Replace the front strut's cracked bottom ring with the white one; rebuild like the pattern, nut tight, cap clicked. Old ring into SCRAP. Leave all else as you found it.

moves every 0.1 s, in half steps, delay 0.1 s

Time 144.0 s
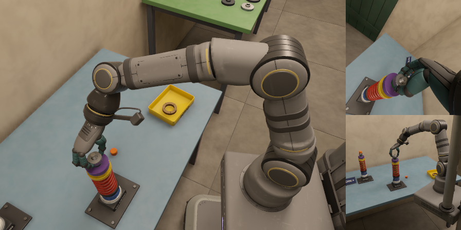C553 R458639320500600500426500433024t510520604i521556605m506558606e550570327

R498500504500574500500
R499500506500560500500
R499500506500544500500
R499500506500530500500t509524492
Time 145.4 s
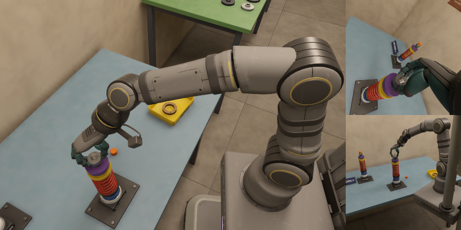C553 R458639320500600500406500466023t512520604i521555605m504557605e555568323

R500500503500524500500
R501498502500532500500
R501500502500536500500
R501500502500538500500
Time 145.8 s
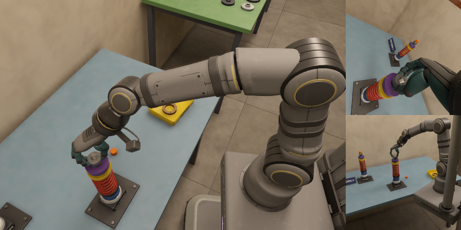C553 R458639320500600500402500479023t512520604i522555605m507558606e557567321

R501500502500538500500
R500498503500538500500t511532486i495484494m497480490
R500500503500538500500
R500500503500538500500
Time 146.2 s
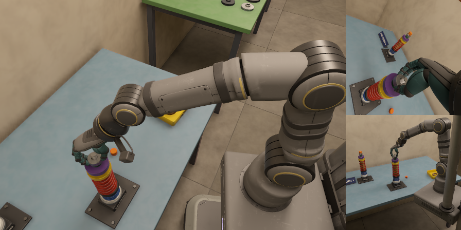C553 R458639319500600500400500500023t510520604i521554605m505558606e558567319

R501500504500536500500
R501498507500526500500t513533486i498485495m501480492
hold
hold
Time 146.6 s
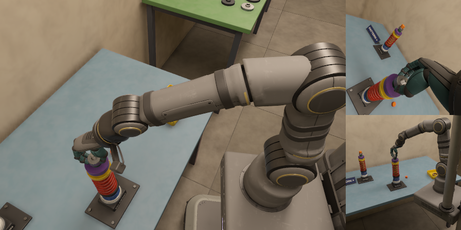C553 R457639319499600500402499518023t510520604i520554605m505558606e558567318

Ri497485494m499479490
hold
Rt510526491i498489496m499484493
R502500506t504509498i499496499m501494498
R505500506t500499500i500501500m501500500
Rt500499500i500501500m501501500
